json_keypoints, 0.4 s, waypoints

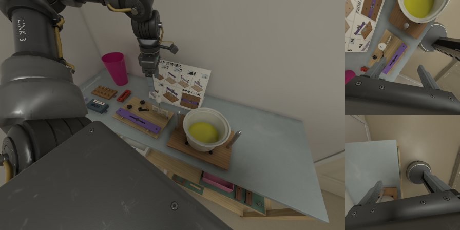R 431 -380 387, 0 0 -100, -92 -39 0, 110. L 430 381 387, 0 0 -100, -87 -50 0, 84. Base. Head 37 51. Camera 111 45 719, 51 38 -78, 60 -80 0
{"right": {"points": [431.0, -380.5, 507.0, 491.0, -355.1, 387.1, 371.1, -405.3, 386.9]}, "left": {"points": [430.5, 381.0, 506.6, 385.0, 354.8, 386.7, 475.5, 407.0, 386.5]}, "base": [0.0, 0.0, 0.000], "head": [0.641, 0.887]}

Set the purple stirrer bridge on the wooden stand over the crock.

{"right": {"points": [431.0, -380.3, 507.1, 490.9, -354.8, 387.1, 371.0, -405.1, 387.0]}, "left": {"points": [426.1, 396.5, 480.2, 381.0, 372.8, 360.3, 470.9, 419.9, 360.1]}}
